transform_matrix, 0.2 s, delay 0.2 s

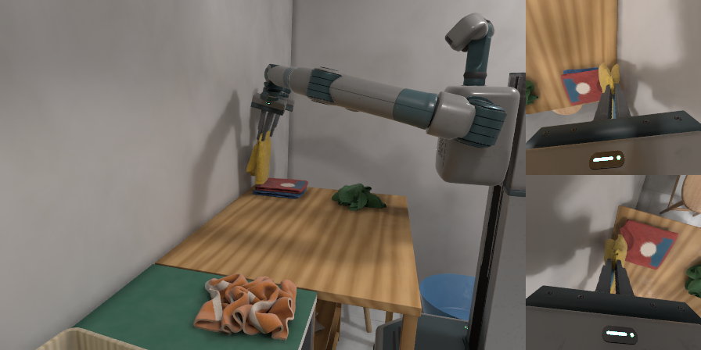R 789 -225 1016, 25 21 -95, -96 -8 -27, 9. L 785 -101 1018, 26 -19 -95, 96 13 24, 8. Base. Camera 318 1413 1254, 28 -93 -24, -96 -29 1
right matrix: 0.134 -0.959 0.249 0.789 -0.974 -0.082 0.209 -0.225 -0.180 -0.271 -0.946 1.016; gripper: 0.009
left matrix: -0.080 0.961 0.264 0.785 0.973 0.132 -0.187 -0.101 -0.215 0.242 -0.946 1.018; gripper: 0.008
base: 0.000 0.000 0.000

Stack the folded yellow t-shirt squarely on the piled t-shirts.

right matrix: 0.158 -0.948 0.277 0.802 -0.972 -0.100 0.213 -0.273 -0.174 -0.303 -0.937 1.003; gripper: 0.005
left matrix: -0.104 0.948 0.300 0.795 0.971 0.162 -0.176 -0.148 -0.216 0.273 -0.938 1.005; gripper: 0.005
